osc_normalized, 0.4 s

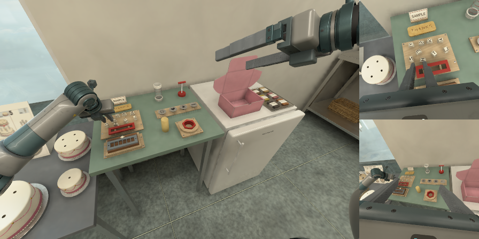R 496 -239 432, 73 47 -50, 32 -88 -35, 128. L 720 239 96, 51 5 -86, 9 -100 0, 24. Base. Camera 137 -16 575, 73 -13 -67, -18 -98 0

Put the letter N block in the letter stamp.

[0.000, 0.000, 0.000, 0.000, 0.000, 0.000, -1.00, 0.205, 0.166, -0.196, 0.008, -0.021, 0.120, 0.63, 0.000, 0.000, 0.000]
